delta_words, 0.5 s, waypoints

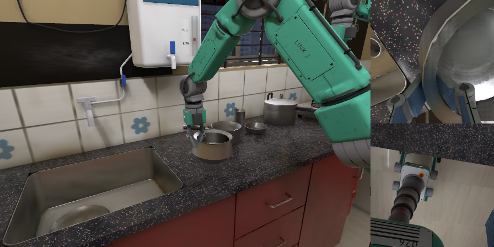R 572 52 831, 0 100 0, 92 0 40, 116. L 30 314 711, 4 100 0, 97 -4 22, 4. Camera 1286, -1 31 95, 100 3 0

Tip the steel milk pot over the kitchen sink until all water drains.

R right 0 L left 109 up 11 near 56 tipnear 1 ccw 10 tipleft 2 close 4
